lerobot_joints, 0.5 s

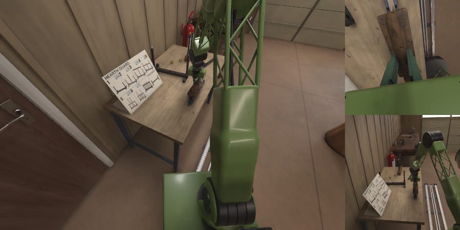R joints 1 37 113 -16 26 44, 796 -36 858, 7 -13 -99, -51 -86 7, 21. Torso joints 573. Base. Camera 13 192 1487, 62 -4 -78, -6 -100 0
{"j1.pos": 0.5, "j2.pos": 37.2, "j3.pos": 113.4, "j4.pos": -16.4, "j5.pos": 26.2, "j6.pos": 44.5, "grip.pos": 20, "t1.pos": 572.6, "forward.pos": 0.0, "left.pos": 0.0, "turn_left.pos": 0.0}

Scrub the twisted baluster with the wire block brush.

{"j1.pos": 1.8, "j2.pos": 38.7, "j3.pos": 109.7, "j4.pos": -14.8, "j5.pos": 28.4, "j6.pos": 41.6, "grip.pos": 0, "t1.pos": 572.6, "forward.pos": 0.3, "left.pos": -0.1, "turn_left.pos": 0.0}
